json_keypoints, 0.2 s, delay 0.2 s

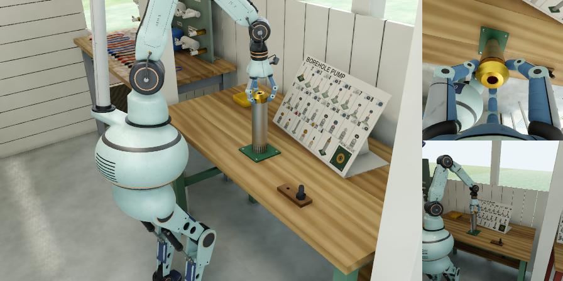R 276 -253 233, 1 0 -100, -54 -84 0, 52, tips 0 -34 147, 29 17 146, -30 18 146. Base. Camera -880 -1169 880, 61 62 -49, 69 -72 -6
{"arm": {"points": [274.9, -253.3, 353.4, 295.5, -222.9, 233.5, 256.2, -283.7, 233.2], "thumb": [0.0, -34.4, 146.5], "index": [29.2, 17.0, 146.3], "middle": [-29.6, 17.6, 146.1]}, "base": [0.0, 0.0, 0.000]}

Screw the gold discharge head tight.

{"arm": {"points": [274.4, -253.0, 353.4, 303.6, -249.0, 233.5, 246.1, -255.6, 233.3], "thumb": [0.0, -22.9, 143.5], "index": [16.1, 9.8, 142.2], "middle": [-16.9, 7.9, 141.5]}}
